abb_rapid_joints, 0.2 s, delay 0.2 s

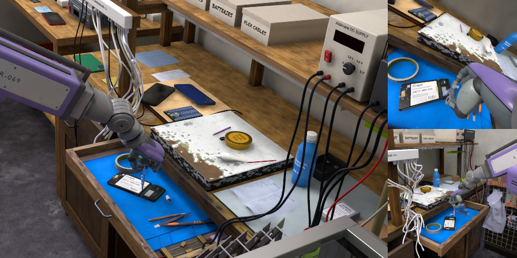R joints -35 61 12 16 -31 -8, 449 337 90, -18 7 -98, 81 58 -11, 0, tips 18 39 103, 19 55 103, 7 33 70, -8 29 64, -17 31 56. Torso joints 698. Camera 773 -900 934, -14 87 -48, 97 21 10
MoveAbsJ [-34.7,60.9,11.6,15.6,-30.7,-8.3], vmax, fine, tool0;
g_MoveTo 0.0;
Set_thumb [17.8,38.9,103.3];
Set_index [19.3,55.5,103.1];
Set_middle [6.8,32.6,70.1];
Set_ring [-7.5,29.2,64.0];
Set_little [-16.9,31.1,56.5];
Set_torso [697.7];

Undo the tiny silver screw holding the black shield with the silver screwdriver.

MoveAbsJ [-34.6,60.6,13.6,15.9,-30.3,-8.7], vmax, fine, tool0;
Set_thumb [20.8,57.9,88.3];
Set_index [22.3,40.4,94.1];
Set_middle [6.8,32.6,70.0];
Set_ring [-7.8,29.4,62.8];
Set_little [-16.2,31.2,56.9];
